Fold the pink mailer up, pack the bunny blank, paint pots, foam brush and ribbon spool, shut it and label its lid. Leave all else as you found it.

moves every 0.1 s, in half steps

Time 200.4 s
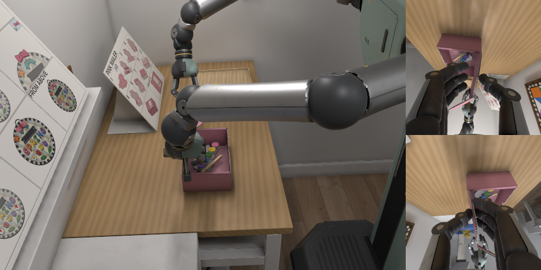C537 R473680536503582443600499504000t500492643i523506646m500506646r477506646e544593597 L478674457497581558400501495020t500520645i523482647m500482646r477481647e553592393

L494530523
L493528521
L497516513
hold
L503498500
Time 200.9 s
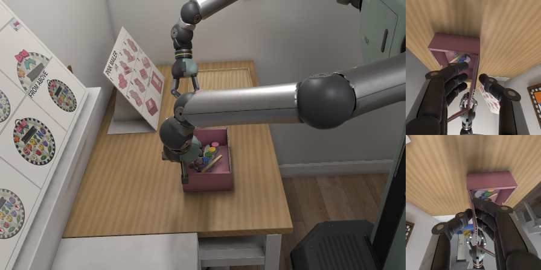C537 R473680536503582443600499504000t500492643i523506646m500506646r477506646e544593597 L476680462497581558400501495020t500520645i523482647m500482646r477481647e550594397

hold
Lt500497500i500502500m500501501r500503500
Lt500494500i500505500m500504501r500506500
Rt500526485 Li500505500
Lt500494500i500505500m500506500r500506500
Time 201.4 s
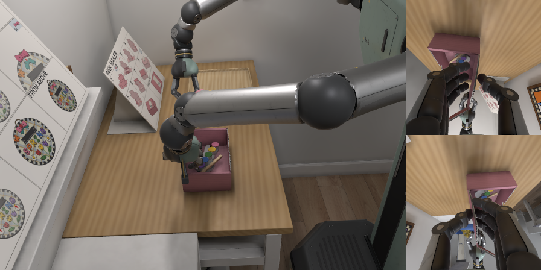C537 R473680536503582443600499504000t500492643i523506646m500506646r477506646e544593597 L476680462497581558400500495016t500517645i523485647m500483647r477485647e550594397

Lt500494500i500505500m500507500r500506500
Lt500494500i500505500m500506500r500506500
Lt500499500i500505500m500506500r500506500
Li500505499m500507499r500506499
Lt500498499i500501500m500502499r500502499
